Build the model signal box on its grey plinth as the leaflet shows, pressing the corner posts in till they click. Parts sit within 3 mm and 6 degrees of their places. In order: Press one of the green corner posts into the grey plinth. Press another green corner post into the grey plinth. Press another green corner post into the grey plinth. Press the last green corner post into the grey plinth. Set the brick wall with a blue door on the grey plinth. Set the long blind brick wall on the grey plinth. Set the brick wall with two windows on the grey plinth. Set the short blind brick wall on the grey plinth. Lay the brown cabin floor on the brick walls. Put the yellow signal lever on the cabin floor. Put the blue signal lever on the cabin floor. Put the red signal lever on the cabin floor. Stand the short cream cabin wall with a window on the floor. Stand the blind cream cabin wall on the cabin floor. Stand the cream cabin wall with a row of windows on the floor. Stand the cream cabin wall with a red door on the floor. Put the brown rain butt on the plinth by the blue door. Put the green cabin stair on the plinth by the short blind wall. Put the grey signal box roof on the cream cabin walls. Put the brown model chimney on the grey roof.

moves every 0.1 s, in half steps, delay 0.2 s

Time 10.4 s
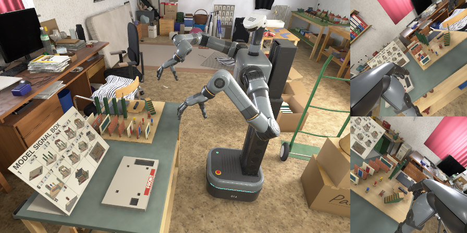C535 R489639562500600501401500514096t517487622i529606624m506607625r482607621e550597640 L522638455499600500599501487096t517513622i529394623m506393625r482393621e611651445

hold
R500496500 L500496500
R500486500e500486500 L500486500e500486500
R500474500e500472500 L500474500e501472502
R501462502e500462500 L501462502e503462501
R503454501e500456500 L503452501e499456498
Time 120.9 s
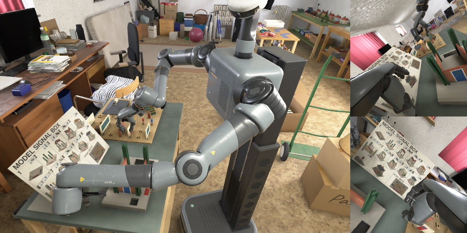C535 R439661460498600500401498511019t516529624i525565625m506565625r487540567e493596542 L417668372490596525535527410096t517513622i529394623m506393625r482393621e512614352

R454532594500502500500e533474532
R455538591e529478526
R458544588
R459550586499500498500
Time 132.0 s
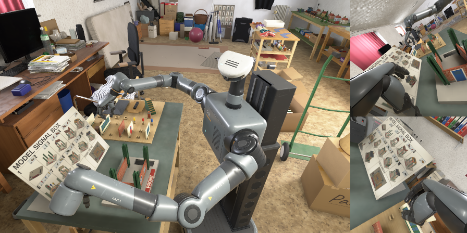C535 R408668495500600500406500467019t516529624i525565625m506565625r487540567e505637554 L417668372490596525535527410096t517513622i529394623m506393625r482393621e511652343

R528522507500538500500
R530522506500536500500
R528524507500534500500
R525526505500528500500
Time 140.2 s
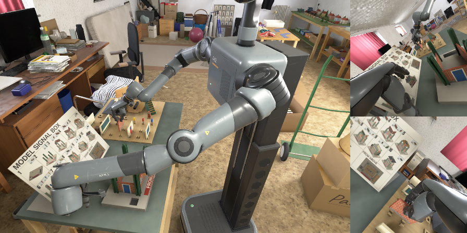C535 R423671494499600500400499497001t517538623i524555625m506555624r487542557e513598552 L417668372490596525535527410096t517513622i529394623m506393625r482393621e506599359

R528456449500464500500
R527460447500464500500
R527466447500464500500
R526468450500464500500
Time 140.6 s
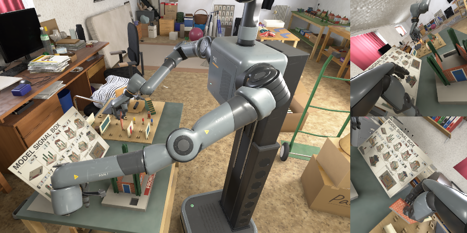C535 R429661483498600500405498470001t517538623i524555625m506555624r487542557e512590555 L417668372490596525535527410096t517513622i529394623m506393625r482393621e506598360

R528470449500464500500
R528472449500464500500
R528474449500464500500
R528474449500466500500
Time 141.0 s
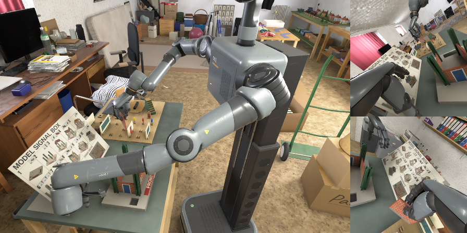C535 R435654472498600500416498445001t517538623i524555625m506555624r487542557e510586555 L417668372490596525535527410096t517513622i529394623m506393625r482393621e506598360

R527476447500466500500
R529478447500464500500
R529480447499464498500
R529480445497464499500
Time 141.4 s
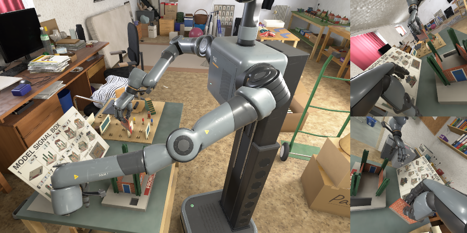C535 R441649460497600500434498425001t517538623i524555625m506555624r487542557e506584553 L417668372490596525535527410096t517513622i529394623m506393625r482393621e506598360

R530480444498464501500
R532482441500466500500
R533484441500466500500e468500476
R535486438498464501500
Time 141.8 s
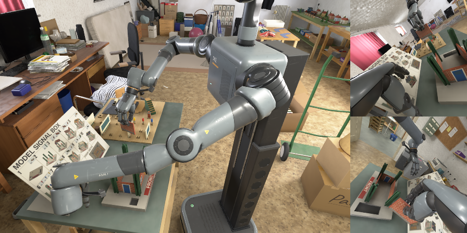C535 R448645448498600499457498410001t517538623i524555625m506555624r487542557e500584549 L417668372490596525535527410096t517513622i529394623m506393625r482393621e506598360

R535490434498464501500
R534496436500468500500
R526506450500474500500
R518514468500482500500
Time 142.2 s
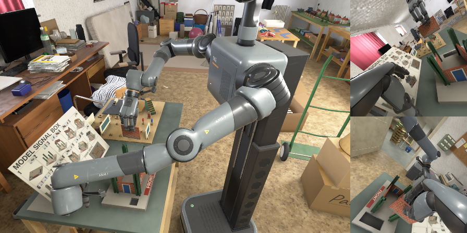C535 R455643434498600498482497402001t517538623i524555625m506555624r487542557e492586541 L417668372490596525535527410096t517513622i529394623m506393625r482393621e506598360

R511510483499490498500
hold
R501500502
hold
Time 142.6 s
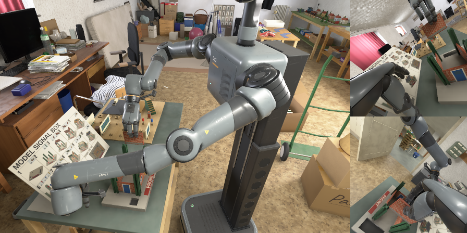C535 R458645429499600498491497400001t517538623i524555625m506555624r487542557e489588538 L417668372490596525535527410096t517513622i529394623m506393625r482393621e506598360

hold
R500502500499502503500
R500504500498502505500
R503508501
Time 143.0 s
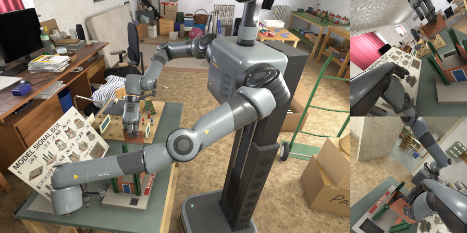C535 R458646429498600497490497401001t517538623i524555625m506555624r487542557e490588538 L417668372490596525535527410096t517513622i529394623m506393625r482393621e506598360

R503510501
R500512500
R500514500
R500516500
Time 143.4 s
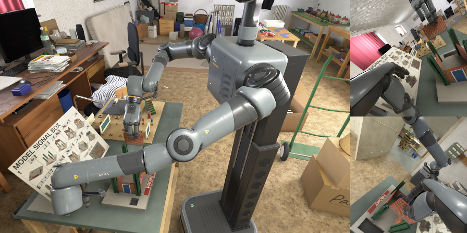C535 R458648429496600496490496401001t517538623i524555625m506555624r487542557e491590538 L417668372490596525535527410096t517513622i529394623m506393625r482393621e506598360

R500514500
hold
hold
R500500500
